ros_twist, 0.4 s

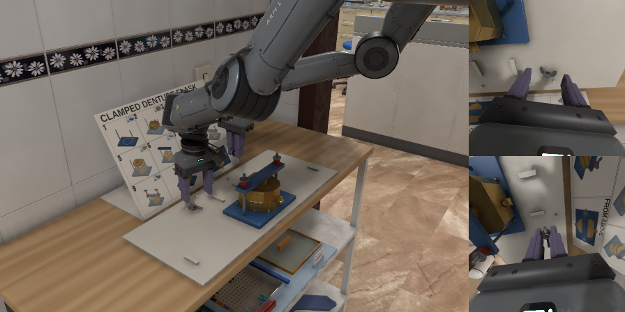R 510 -65 114, 1 -1 -100, 100 0 1, 17. L 493 122 68, 1 0 -100, 24 97 0, 60. Base. Camera -168 791 633, 56 -70 -44, -78 -62 -1

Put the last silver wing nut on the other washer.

right_twist: {linear: {x: -0.214, y: -0.021, z: 0.121}, angular: {x: 0.02, y: 0.00, z: 0.02}}
right_gripper: {position: 0.000}
left_twist: {linear: {x: 0.011, y: 0.006, z: -0.037}, angular: {x: -0.01, y: 0.01, z: -0.04}}
left_gripper: {position: 0.060}
cmd_vel: {linear: {x: 0.000, y: 0.000}, angular: {z: 0.000}}
